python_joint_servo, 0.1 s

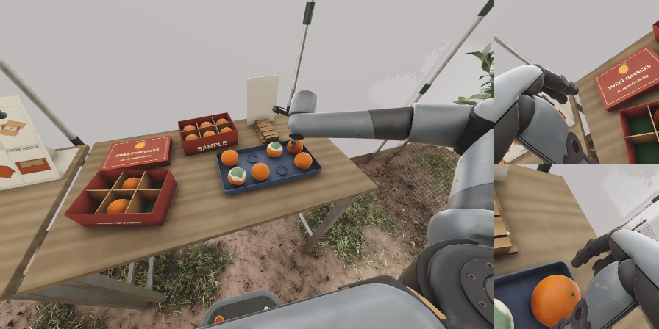R joints 82 78 -93 109 57 -76 106, 625 -336 76, -1 0 -100, 66 -75 -1, 50, tips 17 1 124, 28 91 125, 6 43 74, -13 40 66. L joints 66 126 -47 104 -69 69 -164, 460 410 339, 1 0 -100, -98 -17 -1, 96, tips 17 13 122, 29 -106 123, 6 -107 125, -18 -107 121. Torso joints 601. Base. Head -12 47. Camera 129 -16 506, 67 -14 -73, -20 -98 0
right.servo_j([1.424, 1.360, -1.622, 1.900, 0.993, -1.322, 1.851])
right.gripper.move(0.050)
right.move_thumb(0.017, 0.001, 0.124)
right.move_index(0.028, 0.091, 0.125)
right.move_middle(0.006, 0.043, 0.074)
right.move_ring(-0.013, 0.040, 0.066)
left.servo_j([1.143, 2.206, -0.829, 1.822, -1.200, 1.210, -2.870])
left.gripper.move(0.096)
left.move_thumb(0.017, 0.013, 0.122)
left.move_index(0.029, -0.106, 0.123)
left.move_middle(0.006, -0.107, 0.125)
left.move_ring(-0.018, -0.107, 0.121)
torso.move(0.601)
base.move(0.000, 0.000, 0.000)
head.move(-0.202, 0.816)

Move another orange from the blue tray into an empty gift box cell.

right.servo_j([1.413, 1.340, -1.671, 1.886, 0.959, -1.279, 1.891])
right.move_index(0.027, 0.092, 0.125)
right.move_middle(0.006, 0.043, 0.075)
left.servo_j([1.143, 2.206, -0.829, 1.821, -1.200, 1.211, -2.871])
